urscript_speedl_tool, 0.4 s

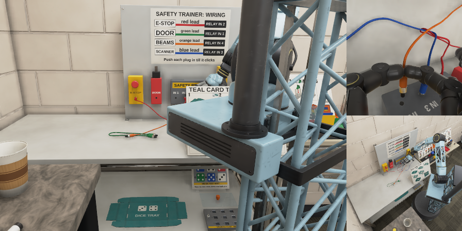R 167 347 1316, -50 87 3, -86 -49 -8, 0, tips 0 -12 158, 30 95 176, 0 9 161, -30 95 176. Camera 474, 0 30 95, 100 -1 0

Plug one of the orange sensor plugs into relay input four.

speedl(in_tool([-0.045, -0.002, 0.001, 0.00, 0.01, -0.01]), a=5)
rq_move(255)
set_thumb([0.000, 0.000, 0.000])
set_index([0.000, 0.000, 0.000])
set_middle([0.000, 0.000, 0.000])
set_ring([0.000, 0.000, 0.000])
